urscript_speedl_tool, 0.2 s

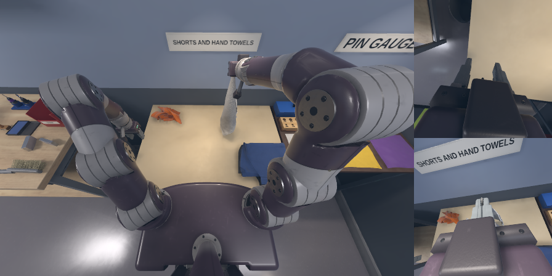R 122 342 568, -6 48 88, 100 4 5, 5. L -392 654 419, 0 100 10, 100 0 0, 50. Base. Head 0 58. Camera 1627, 0 85 53, 100 0 0

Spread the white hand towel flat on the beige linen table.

speedl(in_tool([-0.023, -0.062, 0.012, 0.19, -0.12, 0.05]), a=5) # right
rq_move(255) # right
speedl(in_tool([0.000, 0.000, 0.000, 0.00, 0.00, 0.00]), a=5) # left
rq_move(118) # left
set_base([0.000, 0.000, 0.00])
set_head([0.00, 0.00])
